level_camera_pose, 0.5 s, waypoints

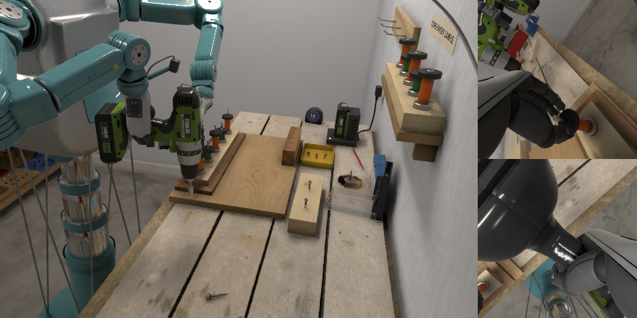R -190 391 922, 9 68 73, -9 74 -67, 0, tips 20 57 110, 21 45 88, 5 37 79. L -98 510 1115, 17 98 -7, 24 3 97, 28, tips 15 -26 124, 22 -69 126, 4 -68 125. Base. Camera 648, 1 44 90, 100 -3 0
R452598480509568573491574433000t500500500i500500500m500500500 L476627529517598493524503597028t500500500i500500500m500500500 B500500500

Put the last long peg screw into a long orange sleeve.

R452597480510569572492572431000t509529474i499491490m501498490 L475625529517598493524503597030t500502500i500500499m500498500
